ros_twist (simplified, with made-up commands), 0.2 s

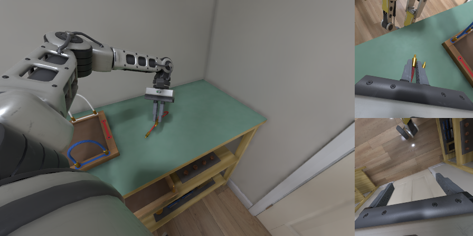R 300 -291 1054, 0 0 -100, 56 83 0, 110. L 390 348 939, -55 -24 -80, -41 91 1, 12. Base. Head 35 41. Camera 109 49 1298, 61 44 -66, 58 -81 0

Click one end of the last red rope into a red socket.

right_twist: {linear: {x: 0.000, y: 0.000, z: 0.000}, angular: {x: 0.00, y: 0.00, z: 0.00}}
right_gripper: {position: 0.110}
left_twist: {linear: {x: -0.004, y: -0.001, z: 0.222}, angular: {x: 0.28, y: -0.40, z: 0.11}}
left_gripper: {position: 0.000}
cmd_vel: {linear: {x: 0.000, y: 0.000}, angular: {z: 0.00}}
head: {pan: 0.00, tilt: 0.00}
